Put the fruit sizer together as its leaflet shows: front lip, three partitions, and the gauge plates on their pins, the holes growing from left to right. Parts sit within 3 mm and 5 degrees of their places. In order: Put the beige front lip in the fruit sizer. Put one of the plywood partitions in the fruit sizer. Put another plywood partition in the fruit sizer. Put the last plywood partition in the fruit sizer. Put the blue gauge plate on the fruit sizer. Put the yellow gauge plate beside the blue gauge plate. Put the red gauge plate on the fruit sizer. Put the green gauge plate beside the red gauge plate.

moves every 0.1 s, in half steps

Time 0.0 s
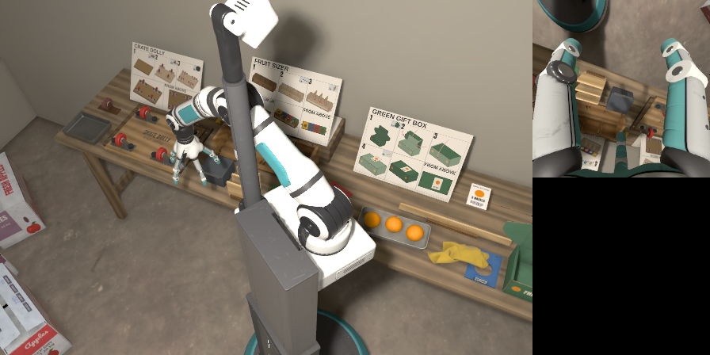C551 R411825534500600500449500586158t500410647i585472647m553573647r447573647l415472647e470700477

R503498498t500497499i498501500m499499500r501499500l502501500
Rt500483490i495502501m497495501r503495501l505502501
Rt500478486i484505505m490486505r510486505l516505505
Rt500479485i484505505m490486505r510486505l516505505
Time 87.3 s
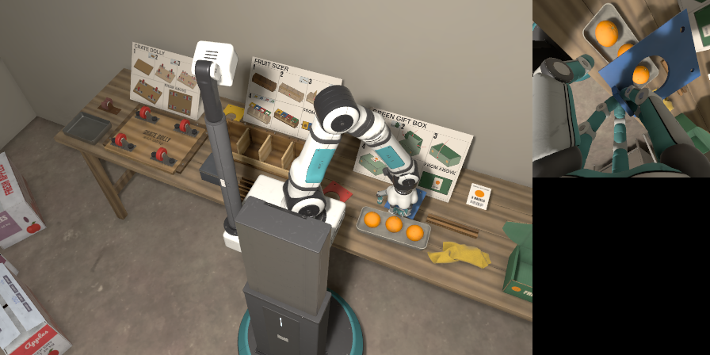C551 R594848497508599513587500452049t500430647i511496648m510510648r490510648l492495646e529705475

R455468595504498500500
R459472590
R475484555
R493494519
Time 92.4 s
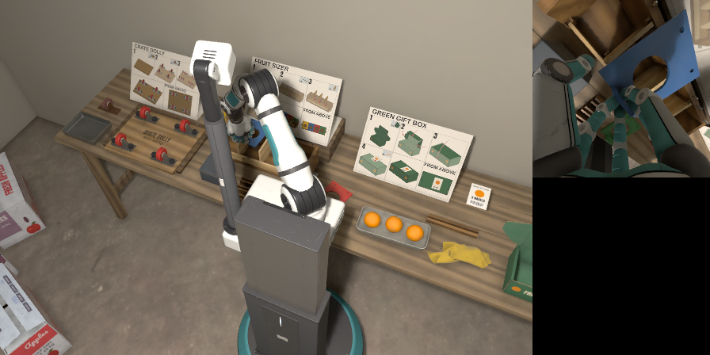C551 R452865604509598517589500453049t500430647i511496648m510510648r490510648l492495646e480731528

hold
hold
hold
R503504498500494500500
R505508501499490498500
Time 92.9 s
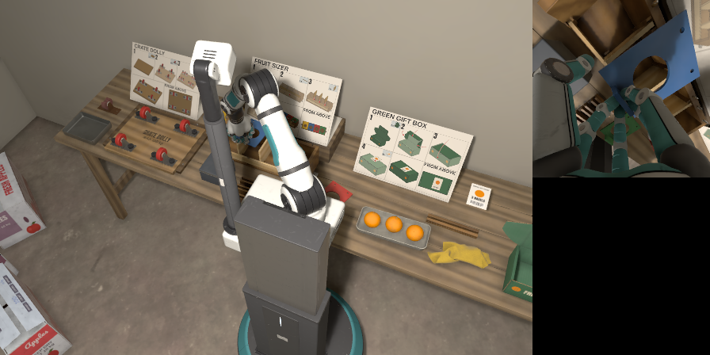C551 R452865603508598517589500455049t500430647i511496648m510510648r490510648l492495646e480731528

R505512501497490499500
R505512501497490499500
R504514500
R503514498500498500500
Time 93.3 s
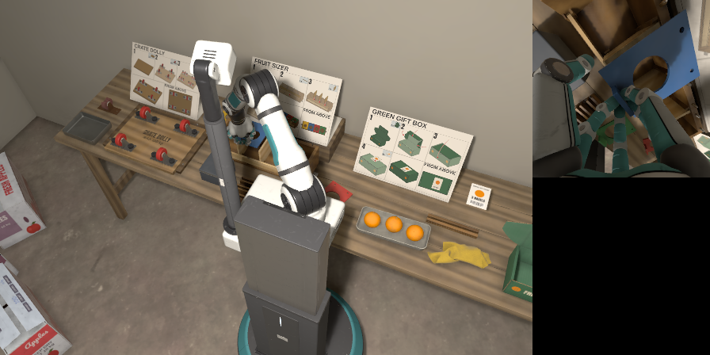C551 R453869604508599515592499461049t500430647i511496648m510510648r490510648l492495646e480734530

R501512497
R501512497
R501512497502500499500
R500514496503500498500
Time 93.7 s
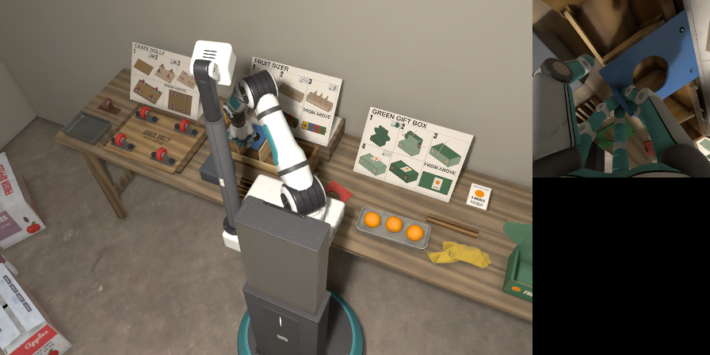C551 R453872604508598515592498461049t500430647i511496648m510510648r490510648l492495646e479735532

R500514496505500497500
R500512496506500499500
R500506496
hold
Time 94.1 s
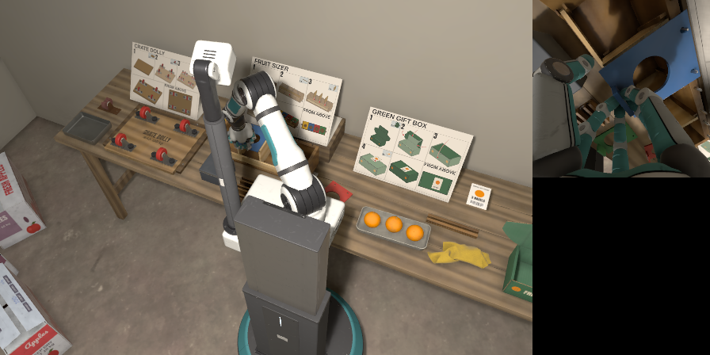C551 R453875604509598518592499461049t500430647i511496648m510510648r490510648l492495646e478737532

hold
hold
Rt500521499i507498500m504506500r496506500l493498500
hold
Rm504506500
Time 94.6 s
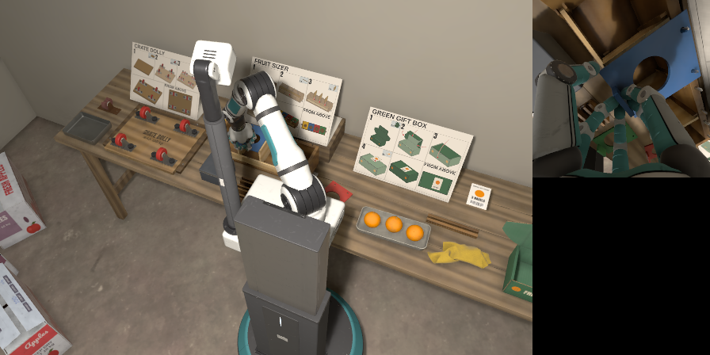C551 R453875604509598519592499461044t500445647i514496647m512513648r488512648l489494645e478737532

Ri507497500m504506500r496506500l493498500
Ri507497500m503506500r497506500l493499500
Ri505498500m503507500r497507500l491499501
Rm503507499r497507499
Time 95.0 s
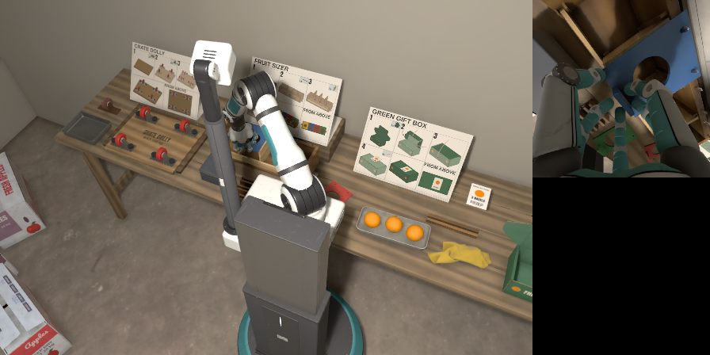C551 R453875604509598519592499461049t500451646i521493647m516519648r485518648l482493645e478737532

Ri502500499m503506499r497506499
Rm504506499r497506499
Rm504506500r496507500
hold
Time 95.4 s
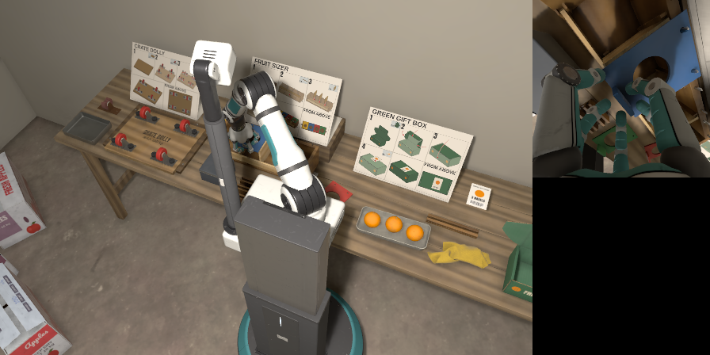C551 R453875604509598519592499461060t500451646i523493646m520527647r481526647l477492646e478737532

hold
R502482499
R502466499
R503456498
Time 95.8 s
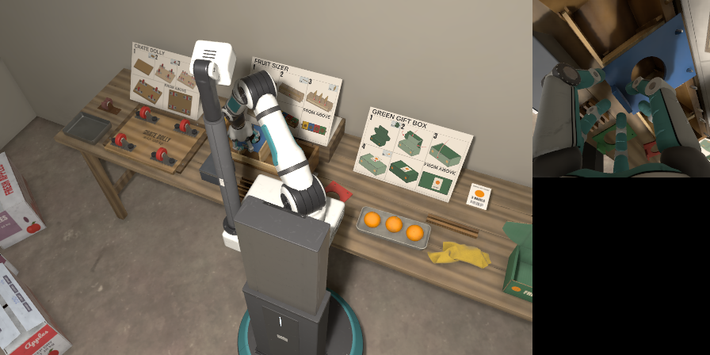C551 R453872604509598519592499461065t500451646i523492646m522529647r479529647l477492646e479735531

R508454498499500498500
R530450503497500499500
R556452508496502500500
R581464510495502499500
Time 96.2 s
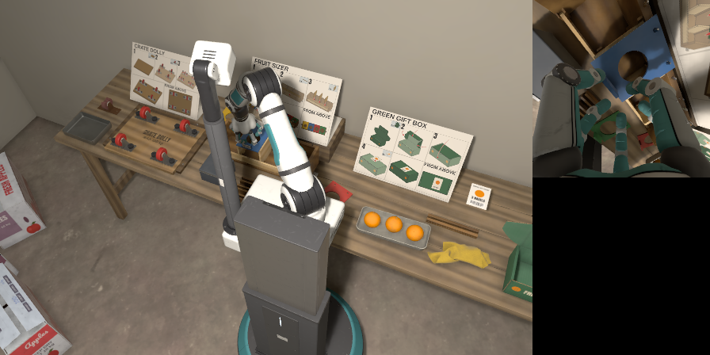C551 R459862605509598517592498461065t500451646i523492646m522529647r479529647l476492646e484729528

R593482507495502499500
R595494503495500499500
R594500501495500499500
R592504498495502499500
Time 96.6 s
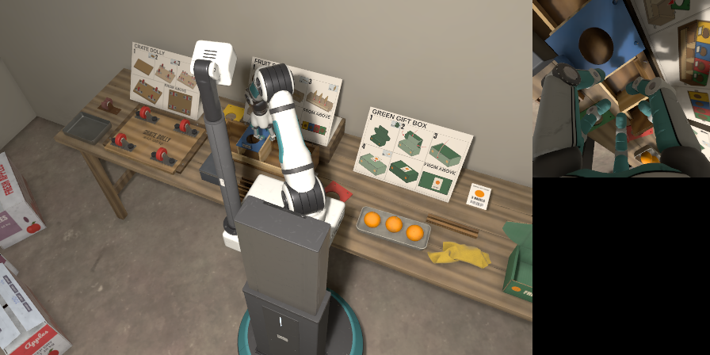C551 R479860606510599513592496461065t500451646i523492646m522529647r479529647l476492646e493726528

R587504496495502499500
R567502494496502498500
R546502495
R523500495499500498500
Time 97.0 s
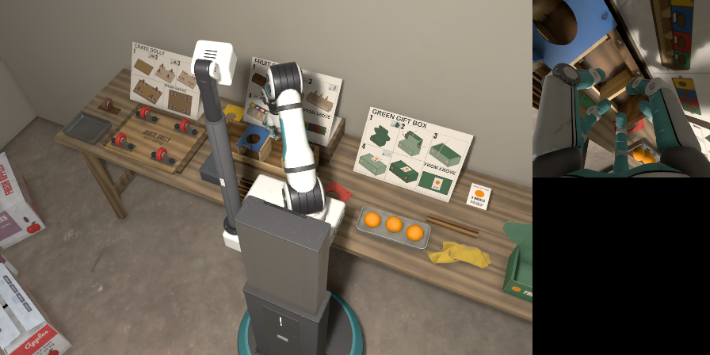C551 R494861606511599510591494459065t500451646i523493646m522529647r479529647l476492646e499726529

hold
hold
hold
B500502500
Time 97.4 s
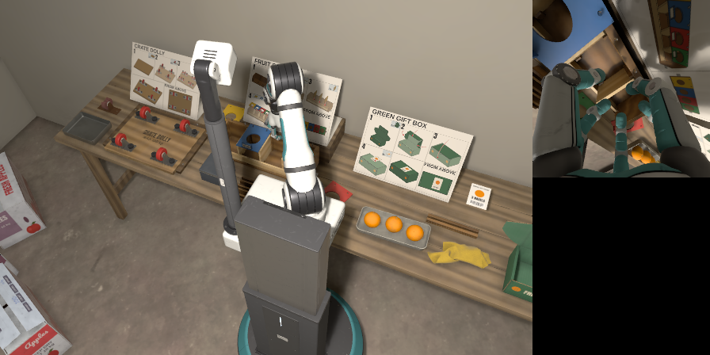C551 R495861606511599509591493460065t500451646i523493646m522529647r479529647l476492646e500726529

B499507500
B499512500
B498516500
B498521500
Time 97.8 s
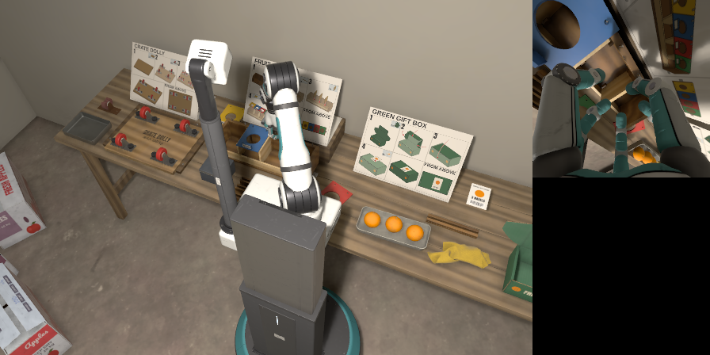C551 R490861608511599509591493460065t500451646i523493646m522529647r479529647l476492646e495726531

B497525500
B497530500
B497534500
B496538500
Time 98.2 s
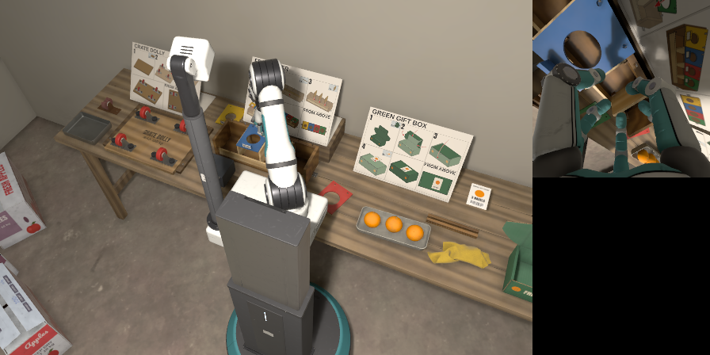C551 R479861612511599509591493460065t500451646i523493646m522529647r479529647l476492646e483726536

B496541501
B496544501
B495548500
B494551500
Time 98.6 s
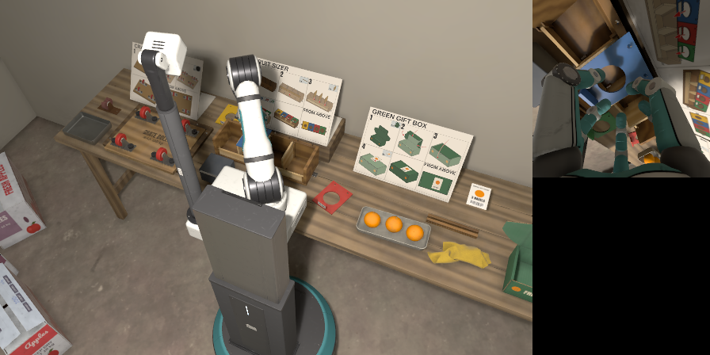C551 R460861619511599509591493460065t500451646i523493646m522529647r479529647l476492646e465726542

R501498497 B495553500
B495555500
B494557500
B494559500
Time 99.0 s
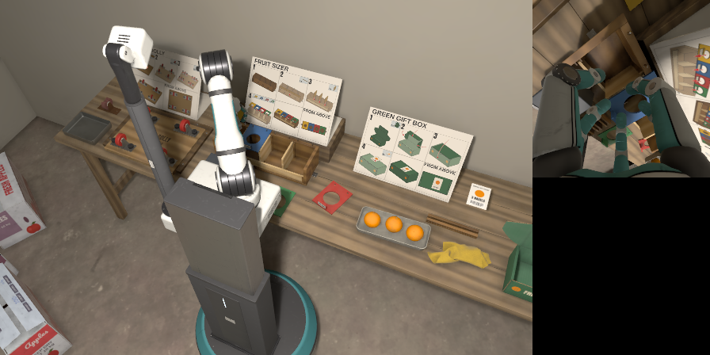C551 R441861626511599509591493460065t500451646i523493646m522529647r479529647l476492646e443726551

B494560500
B494560500
B494560500
B494560500
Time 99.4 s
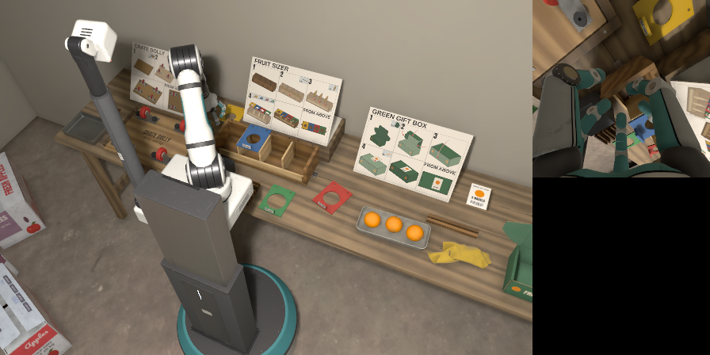C551 R413861636512599509591493460065t500451646i523493646m522529647r479529647l476492646e418726560

B494560500
B494560500
B494558500
B494556500
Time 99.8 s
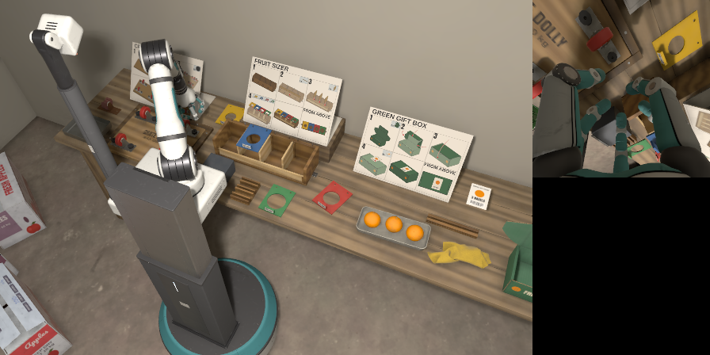C551 R389861645512599509591493460065t500451646i523493646m522529647r479529647l476492646e394726569

B494554500
B495552500
B495550501
B495547501
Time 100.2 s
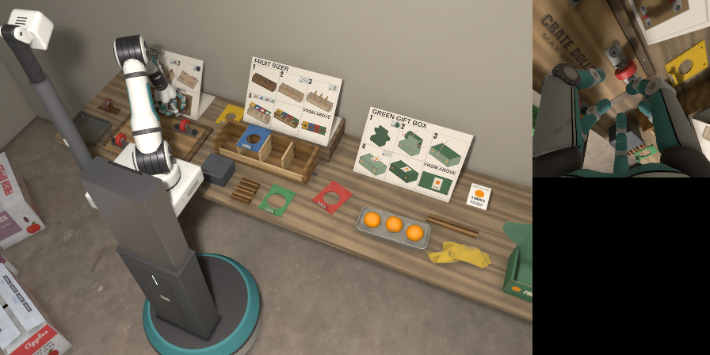C551 R370861652512599509591493460065t500451646i523493646m522529647r479529647l476492646e372726577

B496544500
B496540500
B496536500
B497532500
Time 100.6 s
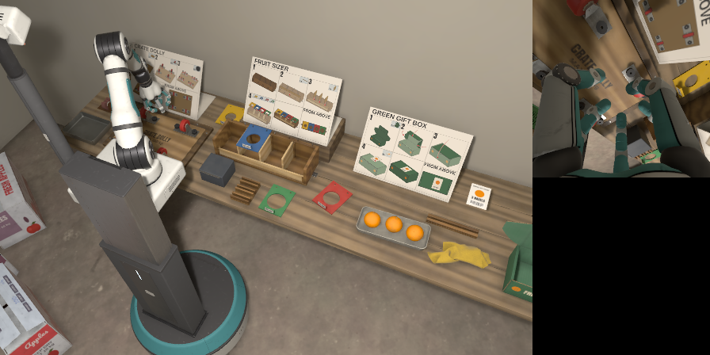C551 R350861659512599509591493460065t500451646i523493646m522529647r479529647l476492646e355726583

B498528500
B498523500
B498519500
B498514500
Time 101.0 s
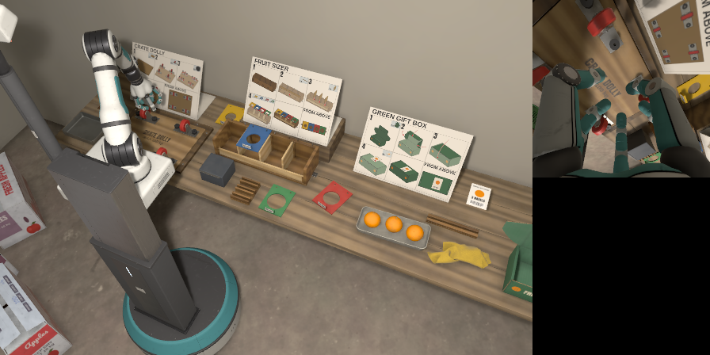C551 R340861663512599509591493460065t500451646i523493646m522529647r479529647l476492646e345726586

B499510500
hold
hold
hold
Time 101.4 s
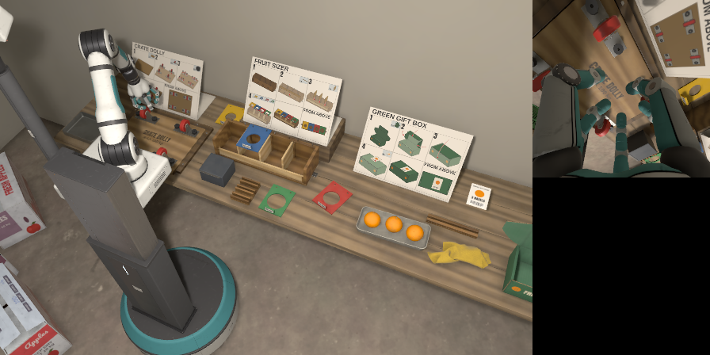C551 R338861664512599509591493460065t500451646i523493646m522529647r479529647l476492646e343726587

hold
hold
hold
hold
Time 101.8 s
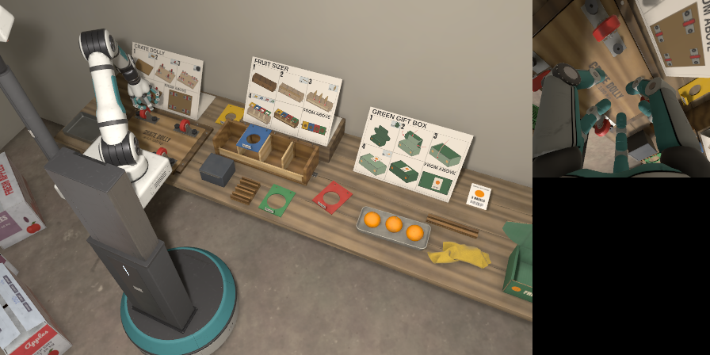C551 R338861664511599509591493460065t500451646i523493646m522529647r479529647l476492646e343726587

hold
R526500496
R551504495497500499500
R576508494495502499500
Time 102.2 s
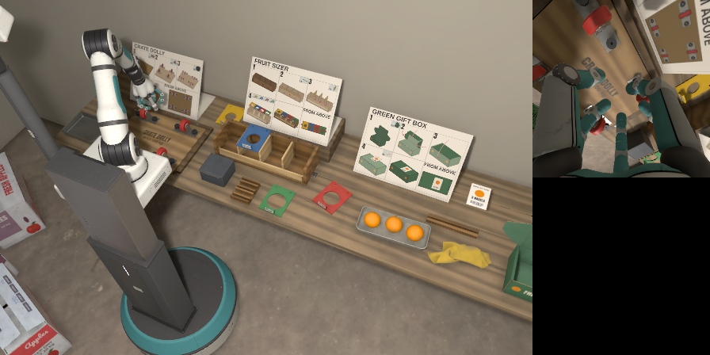C551 R343862663512599508591492460065t500451646i523493646m522529647r479529647l476492646e345726588

R592510493495502499500
R601512493495502499500
R603516492495502499500
R601518493495502499500
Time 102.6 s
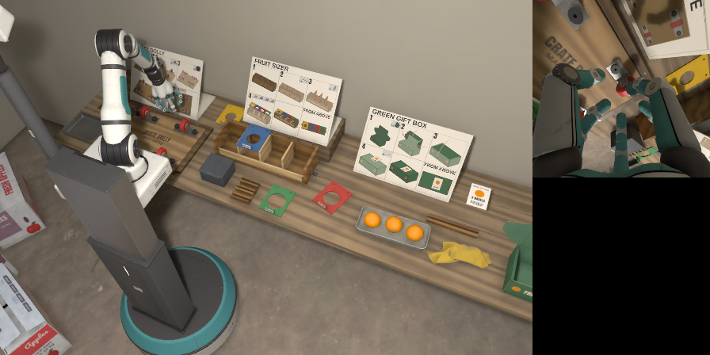C551 R364865663512599504591490459065t500451646i523493646m522529647r479529647l476492646e355728590

R600518495495502499500
R601522497493502500500
R600526500492502498500
R598530504493502497500
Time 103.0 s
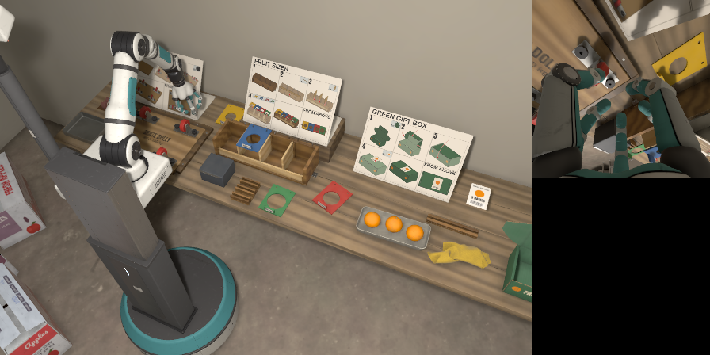C551 R388871663513599497590487458065t500451646i523493646m522529647r479529647l476492646e365734595

R594534508495500499500
R592540512495500499500
R589546519493502497500
R579550527
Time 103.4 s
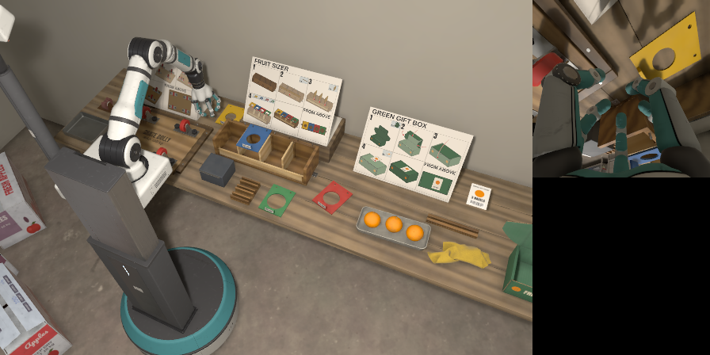C551 R408881667513599492589484458065t500451646i523493646m522529647r479529647l476492646e376746601

R569552528496502498500
R551542525
R533530520499500498500
R515512510
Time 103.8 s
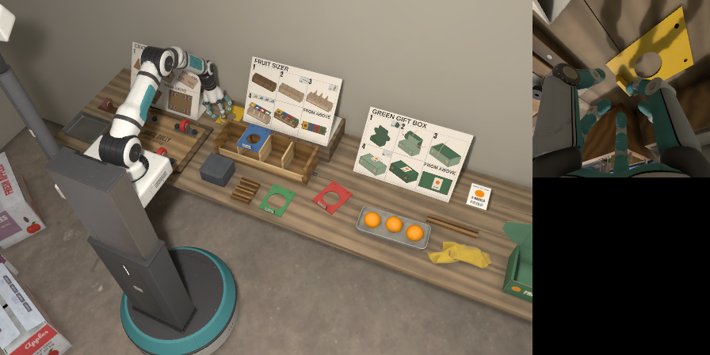C551 R418890672514598489589483458065t500451646i523493646m522529647r479529647l476492646e382760606

R504502500500500500500
hold
hold
R501512495506500499500
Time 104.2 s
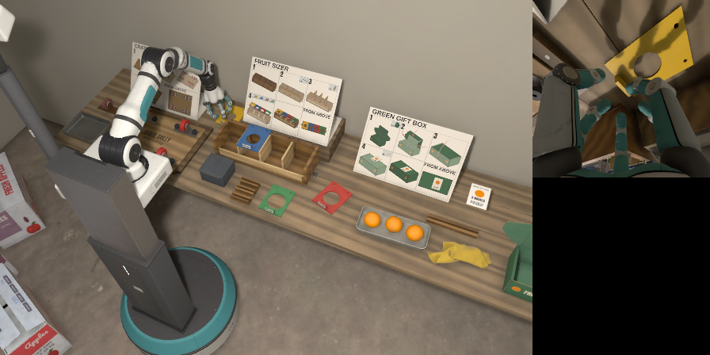C551 R418890672514598490589483458065t500451646i523493646m522529647r479529647l476492646e382761606

R504528491513498499500
R505542490513498499500
R506546491511498498500
R503542493
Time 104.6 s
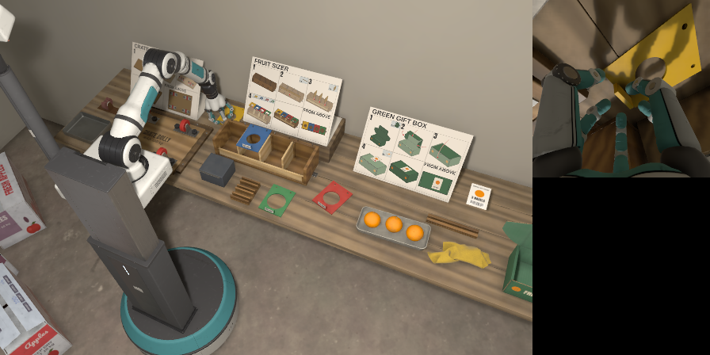C551 R419899671515599498589485458065t500451646i523493646m522529647r479529647l476492646e384763606

R501530497503500501500
R501514497
R501504497
R501498497
hold
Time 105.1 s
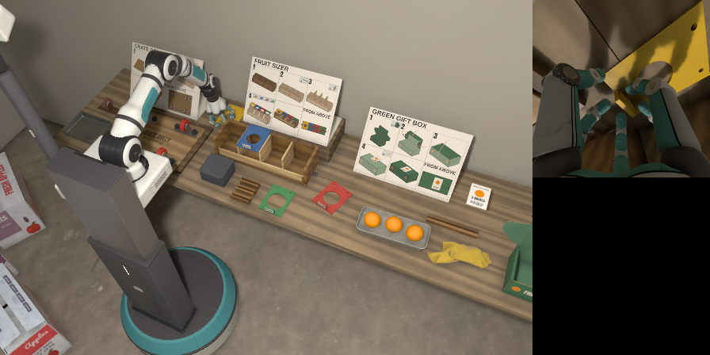C551 R419903671515599499589486457065t500451646i523493646m522529647r479529647l476492646e384765607

Ri493502500m494492499r505493500l507502500
Rm496494501r504494501
Ri493502500m496494501r504494501l507502500
Ri493502500m496494501r504494501l507502500
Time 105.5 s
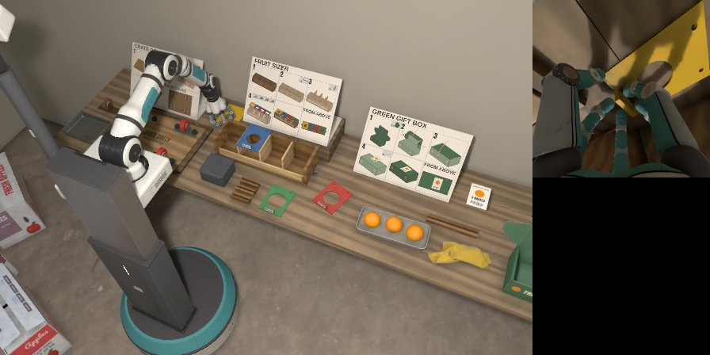C551 R419903671515599499589486457056t500451646i517494647m518524648r483524648l483494647e384765607

Ri493502500m496494501r504494501l507502500
Ri492503499m496494501r504494501l508503499
Rt500500501i491503497m495494501r504494501l510503497
Ri490503496m494493499r505493499l510504496
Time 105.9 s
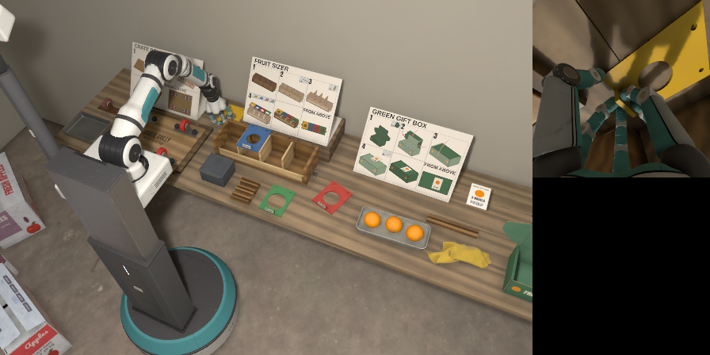C551 R419903671515599499589486457045t500451646i510497647m513517649r487517650l490497647e384765607

Ri488504494m493492497r506491497l512504493
Ri488503494m493490495r507490496l512503493
Ri489502494m492490494r508490495
Rm491490494r509491495
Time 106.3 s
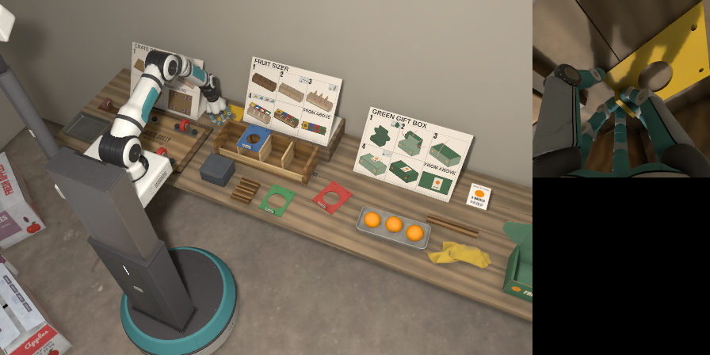C551 R419903671515599499589486457037t500451647i510497647m510511648r490511648l490497647e384765607

Rm492492495r508493495
R501494497m492494495r508495495
R501480497
R499462498
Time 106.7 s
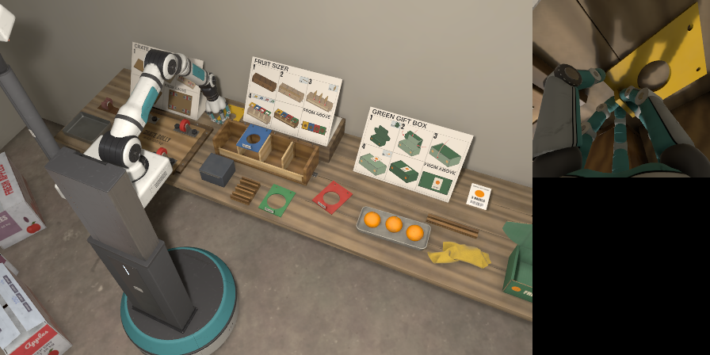C551 R419900671515599499589486457036t500451647i510496647m510511648r490511648l491496647e384764607

R495446499
R484434496502500499500
R463424485503500498500
R446418472503500498500
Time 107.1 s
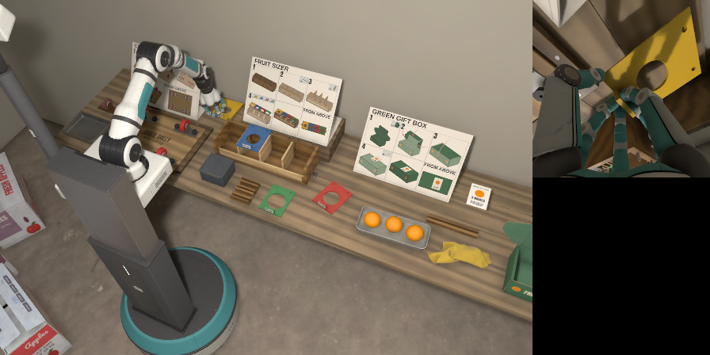C551 R413886669516599501589486457036t500451647i510496647m510511648r490510648l491496647e380752603

R443420453505500497500
R452426433508502498500
R470434415506502499500
R488442404505502497500
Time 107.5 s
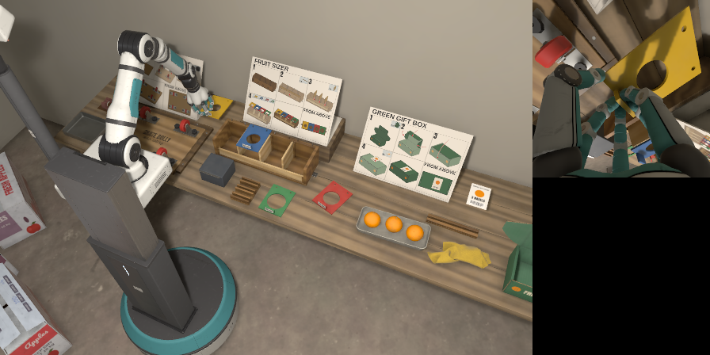C551 R404870654518598506589486456036t500451647i510496647m510511648r490510648l491496646e373732591

R508454397505502497500
R523462395505500497500
R538472397505500497500
R550482402503502498500
